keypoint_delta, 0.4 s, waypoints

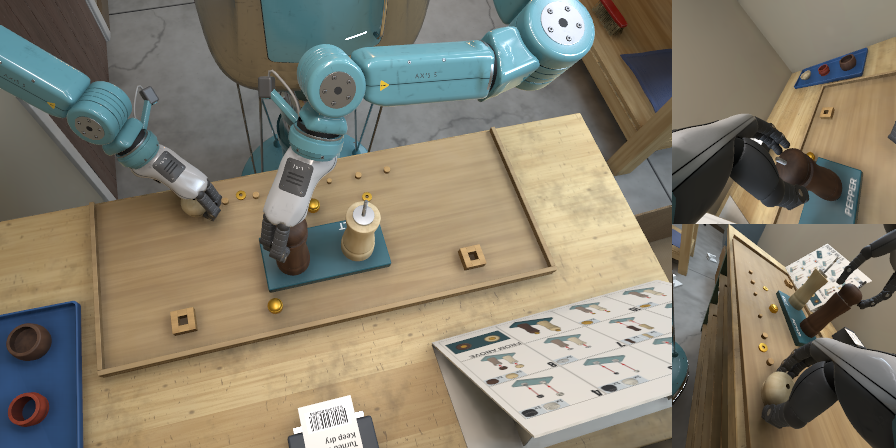R -214 789 393, 0 100 0, 86 0 -51, 44, tips 15 16 124, 24 74 125, 6 75 126. L -41 643 285, 0 100 0, 36 0 93, 59, tips 15 -9 124, 24 -84 125, 7 -84 125. Base. Camera 819, 3 91 41, 100 -4 0

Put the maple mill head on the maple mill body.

R500490500515501491485501509t501512498i499494500m500493498 L515452516510501500491501499t500501500m500500500 B500500500
